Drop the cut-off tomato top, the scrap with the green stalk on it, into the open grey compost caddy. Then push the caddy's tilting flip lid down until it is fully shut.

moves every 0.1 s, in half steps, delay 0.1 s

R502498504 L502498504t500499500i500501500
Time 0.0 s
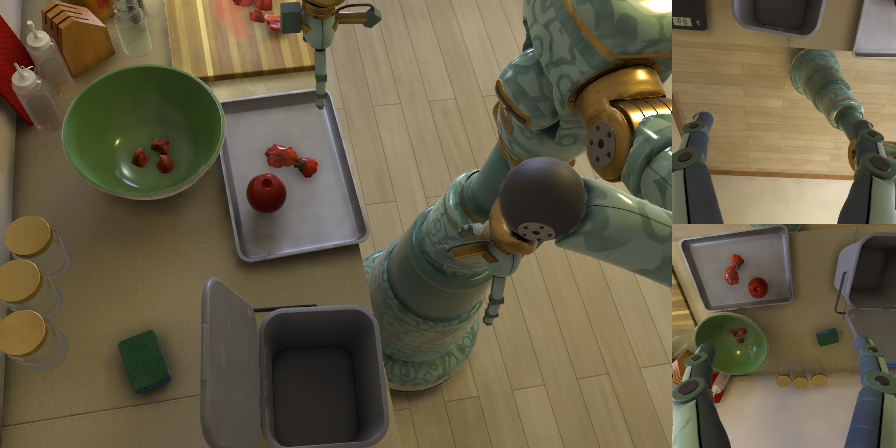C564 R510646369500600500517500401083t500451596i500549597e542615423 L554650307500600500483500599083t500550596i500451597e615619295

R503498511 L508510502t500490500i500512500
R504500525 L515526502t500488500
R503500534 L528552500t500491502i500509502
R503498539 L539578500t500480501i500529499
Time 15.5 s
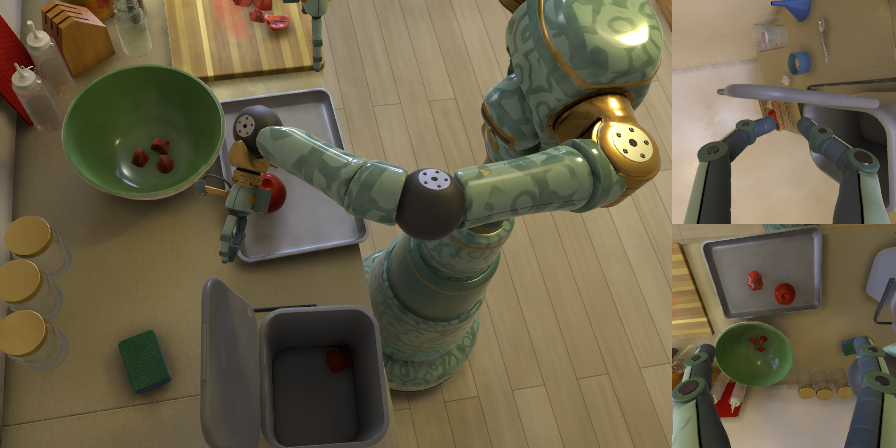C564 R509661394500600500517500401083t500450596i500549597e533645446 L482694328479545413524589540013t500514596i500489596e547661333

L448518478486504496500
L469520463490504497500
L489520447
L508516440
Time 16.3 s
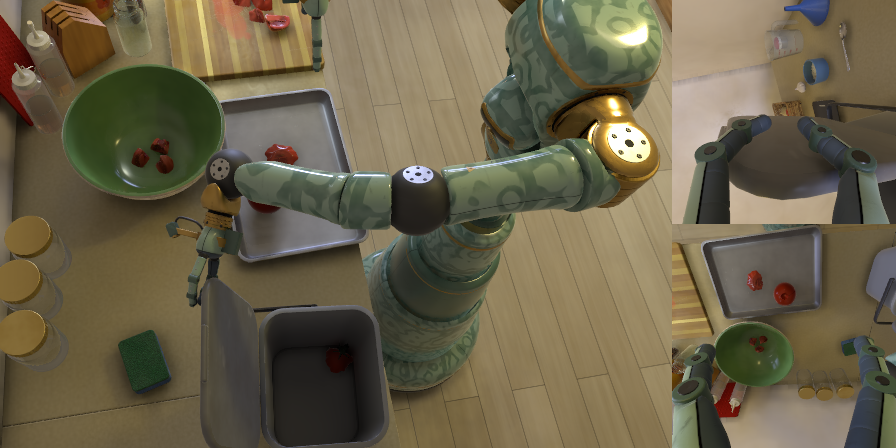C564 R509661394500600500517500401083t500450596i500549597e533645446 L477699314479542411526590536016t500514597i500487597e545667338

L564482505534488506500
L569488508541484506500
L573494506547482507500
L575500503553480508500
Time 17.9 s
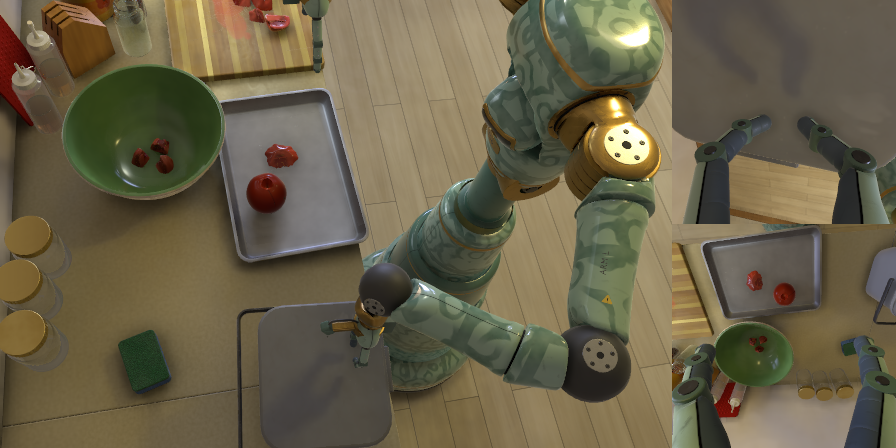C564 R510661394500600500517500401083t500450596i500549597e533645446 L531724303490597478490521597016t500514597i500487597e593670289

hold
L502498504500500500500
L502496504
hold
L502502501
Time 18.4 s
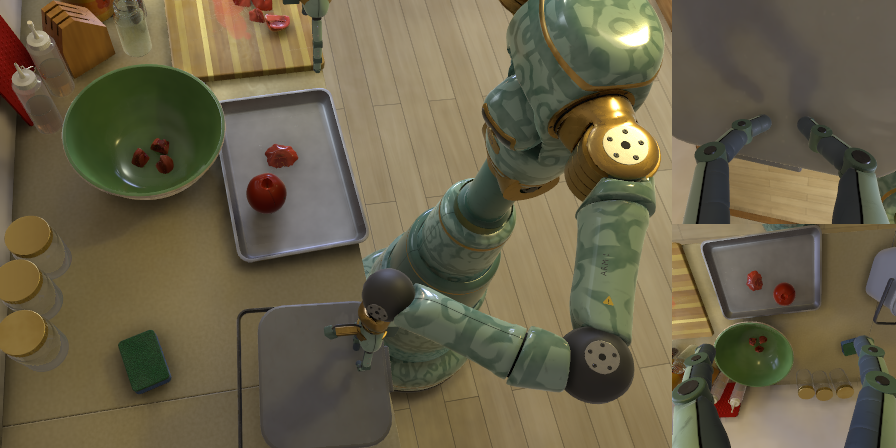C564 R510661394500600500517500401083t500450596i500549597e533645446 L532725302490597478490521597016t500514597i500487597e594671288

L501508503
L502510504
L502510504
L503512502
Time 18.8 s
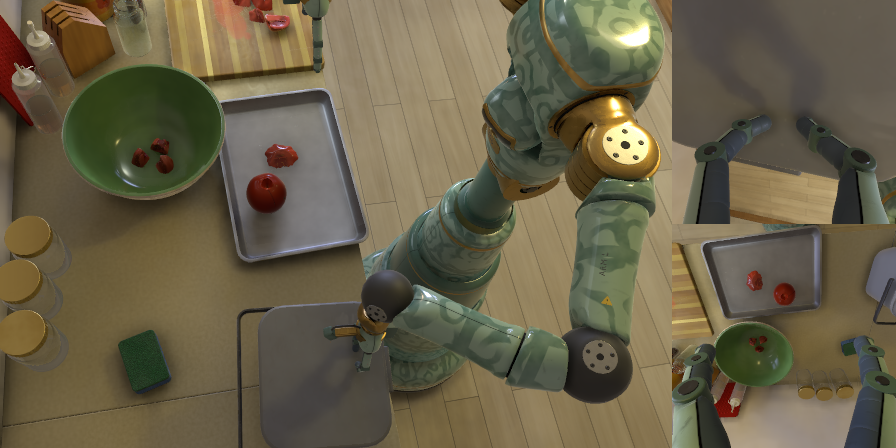C564 R510661394500600500517500401083t500450596i500549597e533645446 L532727302490597478490521597015t500513596i500487597e594671289

L503514499
L503514499
L502514501t500502501
L503518499t500504501
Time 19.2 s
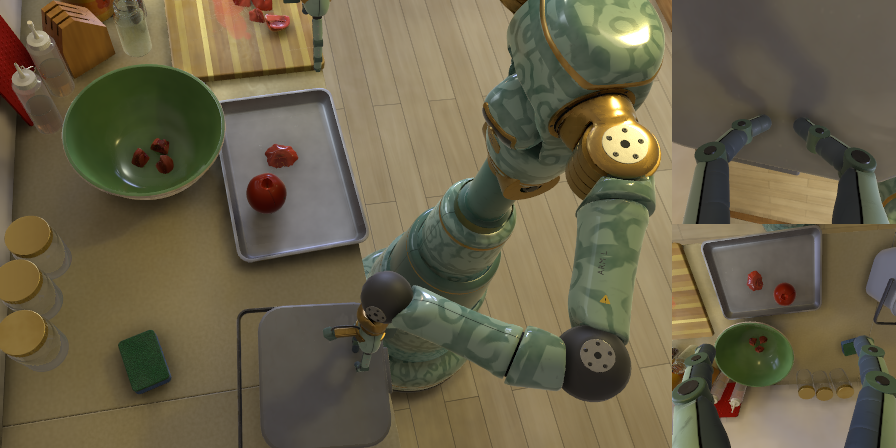C564 R510661394500600500517500401083t500450596i500549597e533645446 L532729303490597478490521597013t500511595i500487597e594672289

L502522497t500505502
L503524495t500507504
L502500497500500500500t500510505
L504498493t500512506
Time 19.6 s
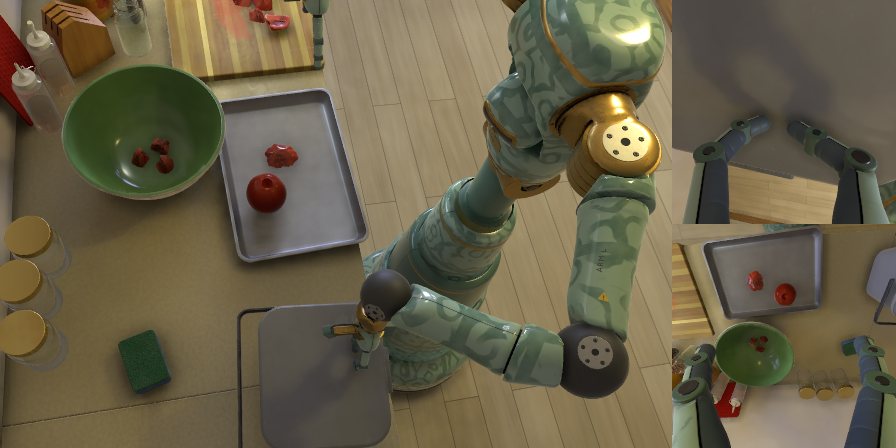C564 R510661395500600500517500401083t500450596i500549597e533645446 L532730304489597478490521597010t500507592i500486597e593672289

Lt500512505
Lt500511504
hold
Lt500511504
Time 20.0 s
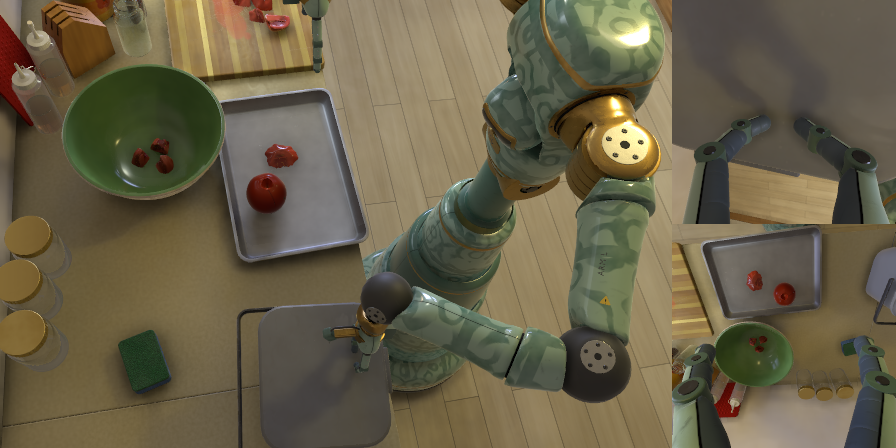C564 R510661394500600500517500401083t500450596i500549597e533645446 L532729303489597479490520597014t500511595i500487597e594672289

L504504500t500517503i500495500
L504494500499500497500t500531500i500484500
L505480503t500547494i500472500
L509456508t500550488i500468500
L514434511t500525493
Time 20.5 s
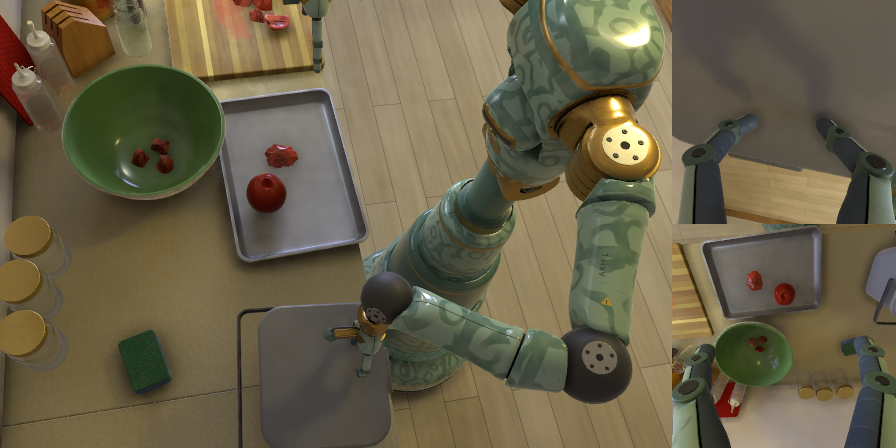C564 R510661394500600500517500401083t500450596i500549597e533645446 L532727302490597479490520597051t500536597i500474598e594671289

L526420520t500499502
L536418526t500488507
L543428530t500489506
L543442530t500494503
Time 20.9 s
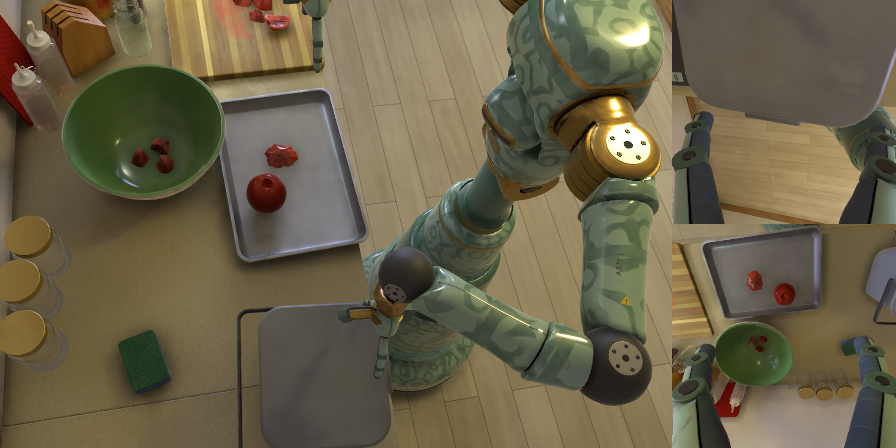C564 R510661394500600500517500401083t500450596i500549597e533645446 L537711305490597479490520597083t500556594i500450597e598668288

L534460525
L527474518
L516488512
hold
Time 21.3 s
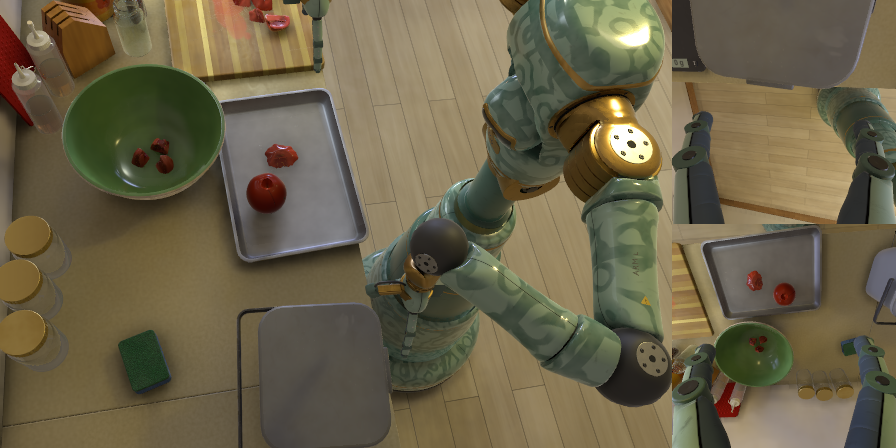C564 R510661394500600500517500401083t500450596i500549597e533645446 L544702310490597478490521597083t500550596i500450597e602666287

hold
hold
hold
hold
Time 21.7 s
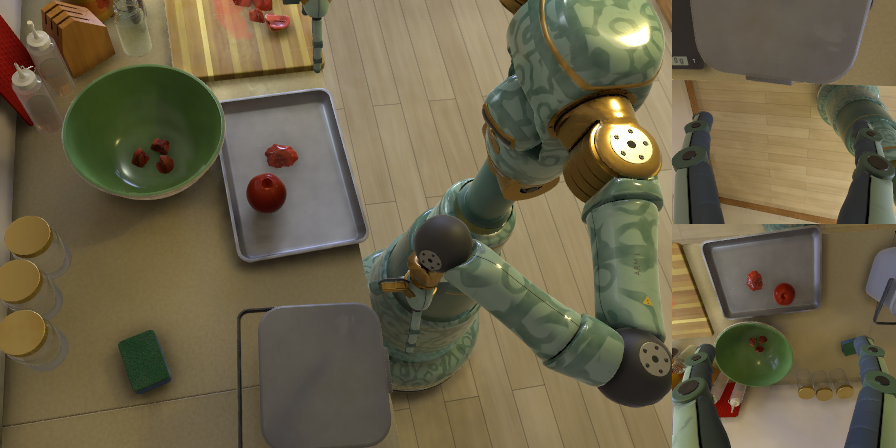C564 R510661394500600500517500401083t500450596i500549597e533645446 L545702310490597478490521597083t500550597i500450597e602666287

hold
hold
hold
hold
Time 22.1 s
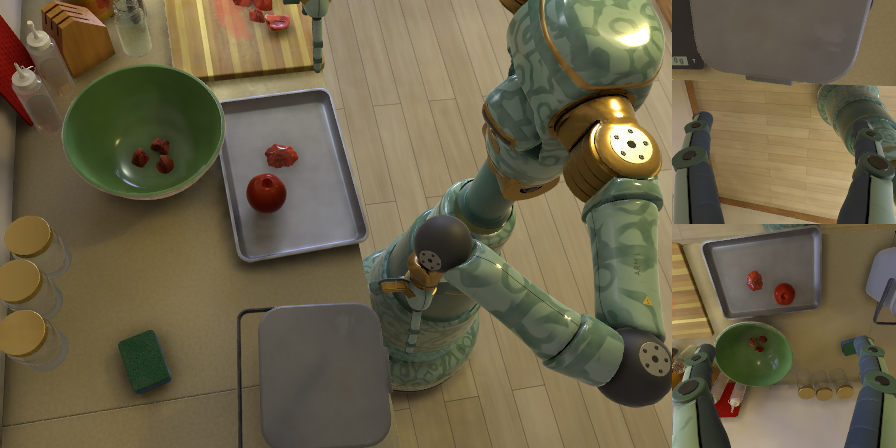C564 R510661394500600500517500401083t500450596i500549597e533645446 L545702310490597479490521597083t500550597i500450597e602666287

done
